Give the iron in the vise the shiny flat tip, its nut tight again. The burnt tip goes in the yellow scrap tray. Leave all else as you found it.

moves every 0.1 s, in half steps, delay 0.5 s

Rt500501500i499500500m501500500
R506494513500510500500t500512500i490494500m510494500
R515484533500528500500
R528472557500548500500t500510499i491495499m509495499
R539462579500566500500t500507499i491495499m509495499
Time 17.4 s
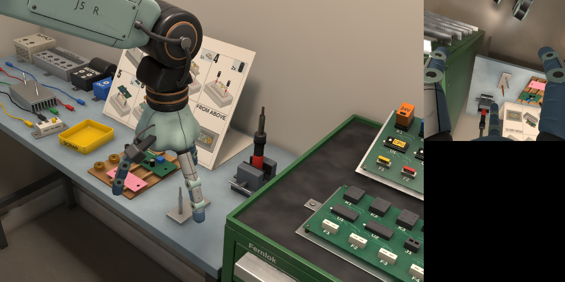C533 R483612387500600500441500581142t500418647i571541647m429541647e418519336

R547458596500580500500t500506500i490495500m510495500
R550458602500586498500t500505500i490494500m510494500
R551462605500590498500t500506500i489494500m511494500
R551468607502590500500t500507500i490494500m510494500
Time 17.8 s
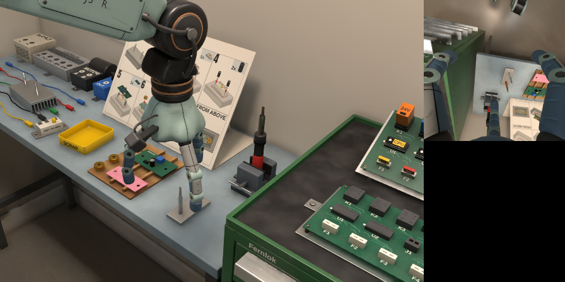C533 R485609391500600500453500588125t500429647i561535647m439535647e420520338

R548476600502586500500t500508500i490494500m510494500
R543486589500576498500t500509500i490494500m510494500
R534494570500560498500t500509500i490494500m510494500
R525502550502542498500t500509500i490494500m510494500
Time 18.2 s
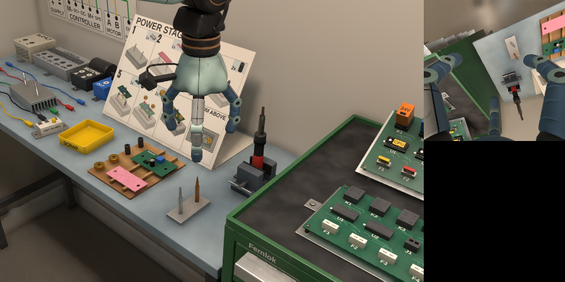C533 R495600412501600499513500599103t500437647i550529647m450529647e432524349

R514502528502524498500t500511500i490494500m510494500
R504500511t500512500i496497500m504497500
R502500502500502500500t500512500i496498500m504498500
Rt500502500
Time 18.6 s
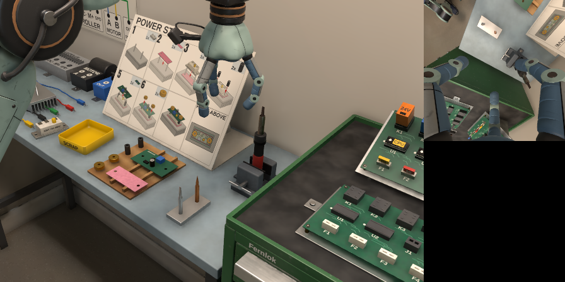C533 R505595433500600499567501574077t500447646i537522647m463522647e445536367

Rt500512497i482490493m518490493
Rt500505500i499500500m501500500
Rt500514496i486492494m514492494 B508500500
Rt500499502i508504503m492504503 B523500500
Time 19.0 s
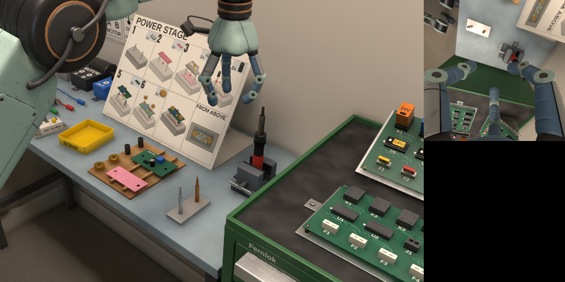C533 R507596438501600500578500563053t500461647i528516647m472516647e450542373

B538500501
R507506505t500495502 B545500501
Rt500498500 B543500501
Rm498501500 B532500501
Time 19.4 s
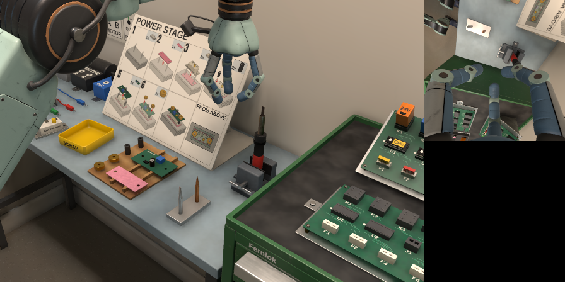C533 R507595438501600499578500562034t500471646i520512644m480512644e450543373

B516500500
hold
hold
hold
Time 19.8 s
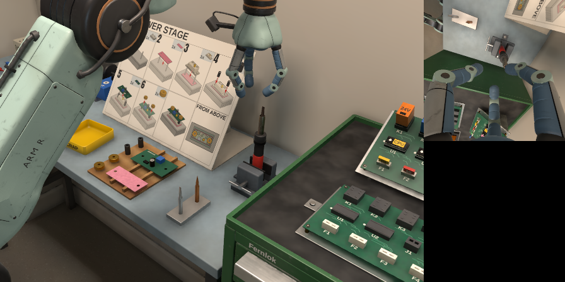C533 R521596448500600499578500563043t500470647i525514647m475514647e461542382

hold
hold
hold
R500522500
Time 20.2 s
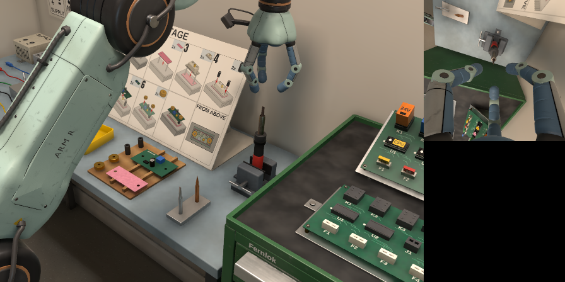C533 R526596452500600499578500563045t500470646i526515647m474515646e469543387

R502546500
R502556500
R502560502
R500562502
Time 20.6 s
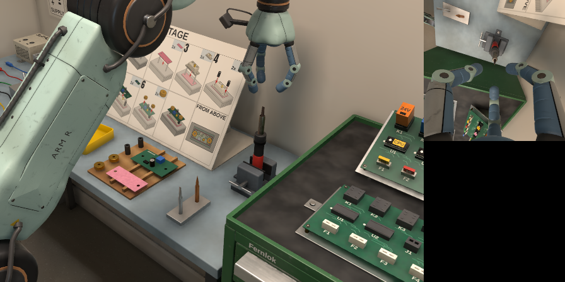C533 R525596452500600499578500563045t500470646i526515647m473515646e468542387

R500562500
R500562498
R500562498
R500552500
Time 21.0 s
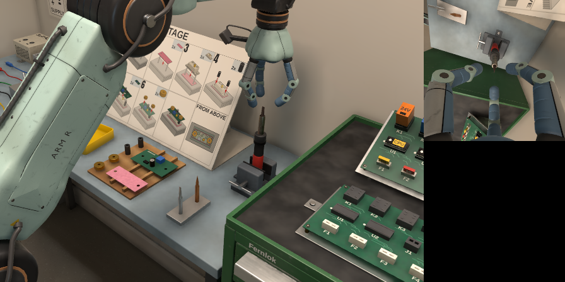C533 R526605452500600499578500563045t500470646i526515647m473515646e468542387

R500540500
R500522500
R498508500
hold
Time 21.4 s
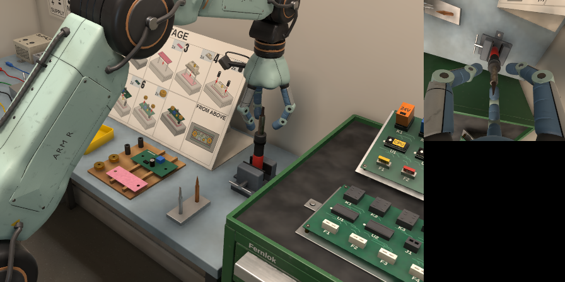C533 R526619452500600499578500563045t500470646i526515647m473515646e469543387

R500498500
hold
hold
Rt500505500i495498500m504498500
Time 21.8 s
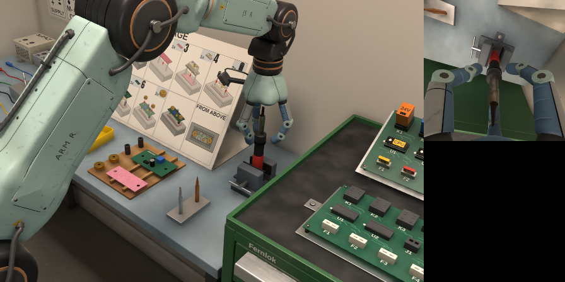C533 R526627452500600499578500563045t500470646i526515647m473515646e470544388

R502498500500498500500
Rt500505500i495497500m504498500
R500500500500498500500t500505500i495497500m504498500
R500500500500498500500t500504500i496497500m504498500
R500498500500496500500t500505500i495497500m504498500
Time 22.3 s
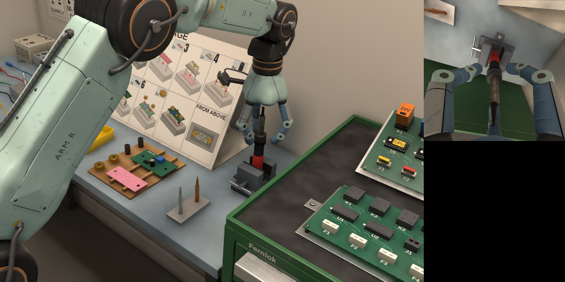C533 R526627452500600499578500563045t500470646i526515647m474515646e470544388

Rt500504500i495497500m504498500
R500500500500498500500t500505500i495497500m504498500
R500500500500498500500t500499500i499500499m504497500
R500500500500496500500t500499500i500500499m504497500
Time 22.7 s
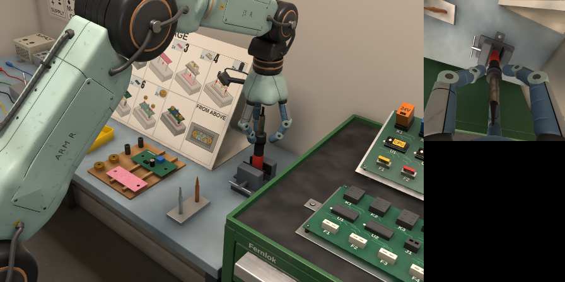C533 R526626452500600499577500564031t500477646i520511647m479512647e470544388

R500502500500488500500t500502499i497498498m501499499
R500502500500476500500t500508497i490494496m507496496
R500500500500466500500t500511496i486492494m511494494
R500500500500458500500t500511495i486491493m513494493
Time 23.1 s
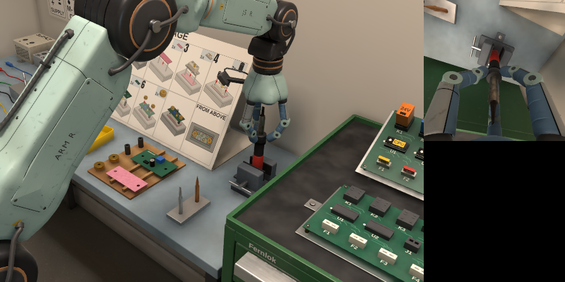C533 R526626452500600500576500565023t500480647i516510648m483510647e470544388

R502500500500448500500
R502498500500438500500t500512494i487489492m516495492
R500498500500428500500t500510496i489488493m514498494
R500498500500420500500t500511496i489486493m516500494
